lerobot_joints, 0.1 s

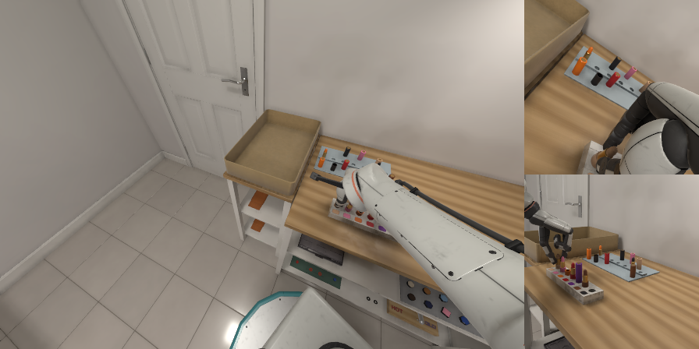R joints -42 -14 133 -48 35 50, 447 272 68, 5 1 -100, 98 21 5, 1, tips 22 50 176, 23 81 178, 10 64 89, -15 61 79, -31 59 72. Torso joints 347. Base. Camera -5 213 611, 46 47 -75, 72 -70 0
{"j1.pos": -41.5, "j2.pos": -13.7, "j3.pos": 133.3, "j4.pos": -48.0, "j5.pos": 34.7, "j6.pos": 49.5, "grip.pos": 1, "thumb_x.pos": 21.6, "thumb_y.pos": 50.2, "thumb_z.pos": 176.3, "index_x.pos": 22.6, "index_y.pos": 80.6, "index_z.pos": 178.1, "middle_x.pos": 9.6, "middle_y.pos": 63.8, "middle_z.pos": 89.4, "ring_x.pos": -14.8, "ring_y.pos": 61.3, "ring_z.pos": 79.4, "little_x.pos": -31.3, "little_y.pos": 59.4, "little_z.pos": 72.1, "t1.pos": 347.4, "forward.pos": 0.0, "left.pos": 0.0, "turn_left.pos": 0.0}

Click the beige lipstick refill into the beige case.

{"j1.pos": -41.4, "j2.pos": -13.0, "j3.pos": 134.0, "j4.pos": -49.1, "j5.pos": 33.6, "j6.pos": 51.3, "grip.pos": 0, "thumb_x.pos": 23.8, "thumb_y.pos": 73.2, "thumb_z.pos": 168.3, "index_x.pos": 26.5, "index_y.pos": 57.1, "index_z.pos": 168.4, "middle_x.pos": 9.6, "middle_y.pos": 63.7, "middle_z.pos": 89.2, "ring_x.pos": -14.7, "ring_y.pos": 61.1, "ring_z.pos": 79.4, "little_x.pos": -30.2, "little_y.pos": 58.9, "little_z.pos": 72.3, "t1.pos": 347.1, "forward.pos": 0.0, "left.pos": -0.1, "turn_left.pos": 0.0}
